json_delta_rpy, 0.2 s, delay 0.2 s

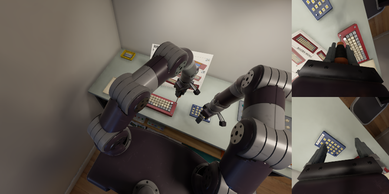R 421 -183 974, -1 0 -100, -78 63 1, 88. L 487 7 1035, -1 0 -100, -75 66 1, 30. Base. Head 24 60. Camera 4 26 1751, 45 20 -87, 41 -91 0

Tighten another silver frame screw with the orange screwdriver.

{"left": {"position": {"x": 0.1, "y": -0.1, "z": -5.9}, "rotation": {"roll": 0.1, "pitch": 0.2, "yaw": 7.0}, "grip": 0.00}}
